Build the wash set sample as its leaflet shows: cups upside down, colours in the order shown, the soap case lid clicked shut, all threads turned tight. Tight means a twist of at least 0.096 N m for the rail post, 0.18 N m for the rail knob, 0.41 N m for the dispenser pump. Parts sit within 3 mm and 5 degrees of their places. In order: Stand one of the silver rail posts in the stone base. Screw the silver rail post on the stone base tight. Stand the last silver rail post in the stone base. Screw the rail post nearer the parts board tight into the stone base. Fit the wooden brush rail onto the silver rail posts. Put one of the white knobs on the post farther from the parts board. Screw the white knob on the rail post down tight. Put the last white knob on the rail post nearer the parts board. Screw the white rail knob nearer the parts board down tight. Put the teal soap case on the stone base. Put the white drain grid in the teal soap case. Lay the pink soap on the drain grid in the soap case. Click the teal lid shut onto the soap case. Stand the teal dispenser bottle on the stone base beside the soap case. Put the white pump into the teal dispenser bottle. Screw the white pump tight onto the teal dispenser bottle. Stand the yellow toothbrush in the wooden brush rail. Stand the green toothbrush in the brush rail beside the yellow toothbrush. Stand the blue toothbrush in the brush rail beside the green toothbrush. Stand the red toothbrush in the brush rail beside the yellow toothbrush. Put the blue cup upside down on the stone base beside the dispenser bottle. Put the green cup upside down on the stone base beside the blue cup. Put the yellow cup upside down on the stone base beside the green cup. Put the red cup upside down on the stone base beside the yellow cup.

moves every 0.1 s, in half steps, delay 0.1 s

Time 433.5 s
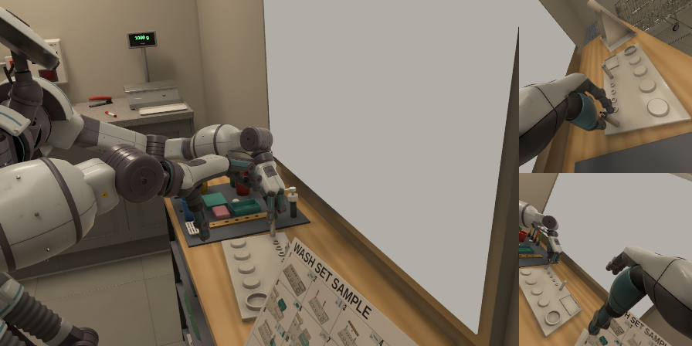C521 R476606473534588532564453560119t521486652i530630654m506630655e353581369 L496674594502600498455503589000t506453653i538429654m509445587e392642674

Lt514508500i487492500
Lt513506500i488495500
Lt508499499i493502499
Lt504489498i499511498
Lt502483496i502518496
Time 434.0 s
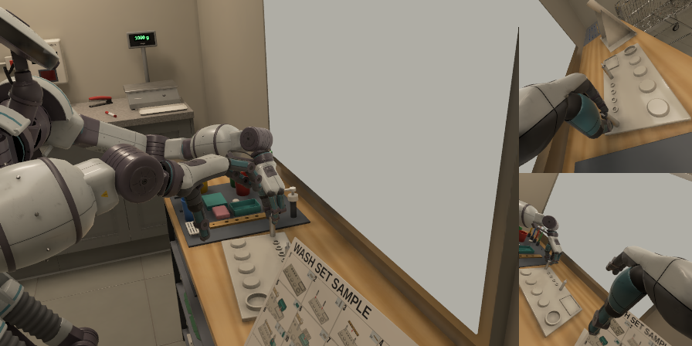C521 R476606473534588532564453560119t521486652i530630654m506630655e353581369 L496674594502600498455503589006t522459653i524422654m509445587e391642674

Lt498484496i503518496
Li503517495
Lt498484495
Lt499483495i504517494
Lt499482495
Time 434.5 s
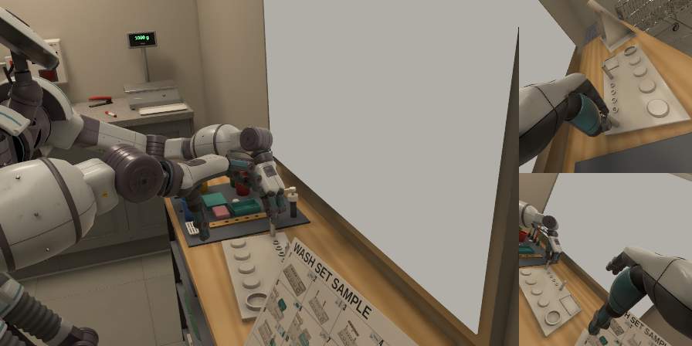C521 R476606473534588532564453560119t521486652i530630654m506630655e353581369 L496674593502600498455503589002t519457653i524425655m509445587e391642674

Lt499481495i504518494
Lt500480496i503518494
Li503518494
Lt504481497i501518495
Lt496497500i503504500
